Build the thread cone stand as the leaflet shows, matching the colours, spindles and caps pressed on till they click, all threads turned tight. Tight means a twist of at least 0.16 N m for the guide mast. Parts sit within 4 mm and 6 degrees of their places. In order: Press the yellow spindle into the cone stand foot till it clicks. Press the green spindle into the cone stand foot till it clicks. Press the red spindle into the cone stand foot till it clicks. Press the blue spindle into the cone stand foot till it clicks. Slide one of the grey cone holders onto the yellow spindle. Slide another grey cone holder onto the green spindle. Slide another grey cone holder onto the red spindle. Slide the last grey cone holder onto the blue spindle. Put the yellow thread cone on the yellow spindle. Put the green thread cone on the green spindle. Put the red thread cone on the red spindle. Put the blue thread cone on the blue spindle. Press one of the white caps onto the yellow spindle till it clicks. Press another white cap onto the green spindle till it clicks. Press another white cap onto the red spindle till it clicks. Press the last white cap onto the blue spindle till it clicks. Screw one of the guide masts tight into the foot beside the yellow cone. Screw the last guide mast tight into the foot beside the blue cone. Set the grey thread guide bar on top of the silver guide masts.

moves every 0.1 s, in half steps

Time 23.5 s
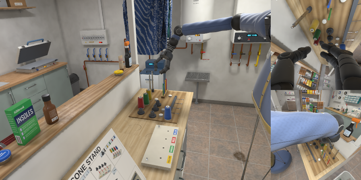C523 R539617619448578465577524441031t500473676i515526678m485526678e684533602

R481490475506488495500e458492509
R486496479509488494500e461492505
R486492485510488493500e458490506
R490494490512488491500e455488503
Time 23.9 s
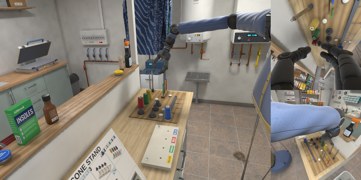C523 R536617616454582466582524448031t500473676i515526678m485526678e678531603

R495494496513490490500e458488506
R498492503513490490500
R502500507514490488500
R506498512515492486500e459482504
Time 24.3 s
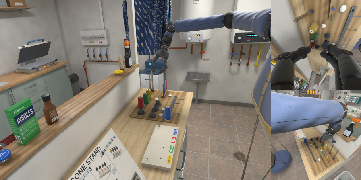C523 R536617617462587470587523456031t500473676i515526678m485526678e671529603

R509500517516492485500e456478502
R513496522516492485500e457478500
R516498522516494485500e462484501
R516498522516494485500e463482499
